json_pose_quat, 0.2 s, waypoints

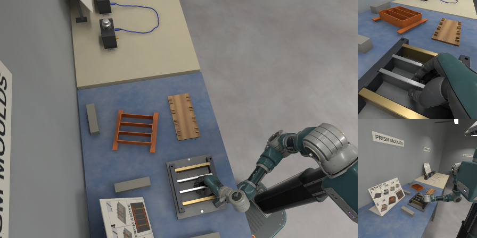R 356 -327 43, 48 -24 -84, -35 -93 7, 9, tips 16 34 124, 20 59 125, 4 57 125, -13 55 122, -27 62 109. Base. Camera 645 -264 1294, -32 -28 -91, -78 61 8
{"arm": {"position": [0.356, -0.327, 0.043], "rotation": [0.082, 0.946, -0.162, 0.268], "gripper": 0.009, "thumb": [0.016, 0.034, 0.124], "index": [0.020, 0.059, 0.125], "middle": [0.004, 0.057, 0.125], "ring": [-0.013, 0.055, 0.122], "little": [-0.027, 0.062, 0.109]}, "base": [0.000, 0.000, 0.000]}

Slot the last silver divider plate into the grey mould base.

{"arm": {"position": [0.356, -0.327, 0.042], "rotation": [0.081, 0.946, -0.162, 0.268], "gripper": 0.017, "thumb": [0.016, 0.029, 0.124], "index": [0.020, 0.064, 0.125], "middle": [0.004, 0.064, 0.125], "ring": [-0.013, 0.060, 0.122], "little": [-0.027, 0.068, 0.109]}}
